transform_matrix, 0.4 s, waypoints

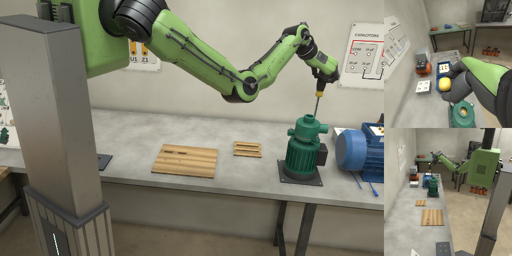R 688 -452 384, 59 15 -79, 13 -99 -9, 26, tips 14 26 124, 24 66 125, 6 67 125, -10 42 56. Base. Camera -530 -760 767, 72 52 -46, 60 -80 2
matrix: 0.797 0.132 0.590 0.688 0.050 -0.987 0.153 -0.452 0.602 -0.092 -0.793 0.384; gripper: 0.026; thumb: 0.014 0.026 0.124; index: 0.024 0.066 0.125; middle: 0.006 0.067 0.125; ring: -0.010 0.042 0.056
base: 0.000 0.000 0.000

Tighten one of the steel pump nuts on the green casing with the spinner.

matrix: 0.790 0.132 0.599 0.691 0.048 -0.987 0.155 -0.449 0.611 -0.094 -0.786 0.383; gripper: 0.011; thumb: 0.018 0.046 0.118; index: 0.023 0.057 0.122; middle: 0.006 0.058 0.122; ring: -0.011 0.043 0.055
